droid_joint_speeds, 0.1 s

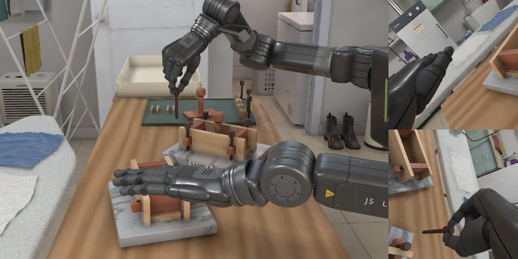R joints 97 50 -59 101 70 -84 7, 571 -247 200, 20 -23 -95, 84 55 5, 4, tips 15 33 124, 16 58 125, 7 45 63, -10 42 56, -22 42 51. L joints 95 50 -85 83 97 -27 -10, 681 196 109, 39 -29 -88, -70 52 -48, 29, tips 55 -104 74, 26 -141 101, 4 -155 100, -17 -145 97, -40 -123 85. Torso joints 204. Base. Camera 806 837 506, -23 -91 -35, -97 25 0

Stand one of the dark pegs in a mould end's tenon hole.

[0.19, -0.61, -0.30, -0.63, -0.13, 0.20, -0.17, 1.00, 0.000, 0.000, 0.000, 0.000, 0.000, 0.000, 0.000, 0.000, 0.000, 0.000, 0.000, 0.000, 0.000, 0.000, 0.000, 0.01, 0.01, 0.00, 0.01, 0.00, -0.01, 0.01, 0.69, 0.000, 0.000, 0.000, 0.000, 0.000, 0.000, 0.000, 0.000, 0.000, 0.000, 0.000, 0.000, 0.000, 0.000, 0.000, -0.005, 0.000, 0.000, 0.00]
